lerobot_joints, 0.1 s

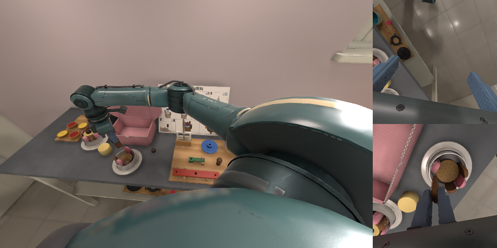R joints 77 13 -79 65 75 -93 -33, 550 -61 154, -1 -1 -100, -99 11 1, 10. L joints 117 63 -82 128 121 -106 71, 300 230 386, 0 0 -100, 0 100 0, 110. Torso joints 468. Base. Head -43 45. Camera 89 -55 579, 52 -49 -70, -69 -73 0
{"right_j1.pos": 76.8, "right_j2.pos": 12.9, "right_j3.pos": -78.9, "right_j4.pos": 65.5, "right_j5.pos": 75.0, "right_j6.pos": -92.9, "right_j7.pos": -32.8, "right_grip.pos": 9, "left_j1.pos": 117.2, "left_j2.pos": 62.6, "left_j3.pos": -81.8, "left_j4.pos": 128.4, "left_j5.pos": 120.7, "left_j6.pos": -106.2, "left_j7.pos": 71.4, "left_grip.pos": 100, "t1.pos": 468.4, "forward.pos": 0.0, "left.pos": 0.0, "turn_left.pos": 0.0, "pan.pos": -43.3, "tilt.pos": 44.7}

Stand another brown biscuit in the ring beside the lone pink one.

{"right_j1.pos": 76.9, "right_j2.pos": 12.1, "right_j3.pos": -78.9, "right_j4.pos": 64.0, "right_j5.pos": 74.8, "right_j6.pos": -92.3, "right_j7.pos": -34.3, "right_grip.pos": 8, "left_j1.pos": 117.2, "left_j2.pos": 62.6, "left_j3.pos": -81.8, "left_j4.pos": 128.4, "left_j5.pos": 120.7, "left_j6.pos": -106.1, "left_j7.pos": 71.3, "left_grip.pos": 100, "t1.pos": 468.4, "forward.pos": 0.2, "left.pos": 0.1, "turn_left.pos": 0.0, "pan.pos": -43.3, "tilt.pos": 44.7}
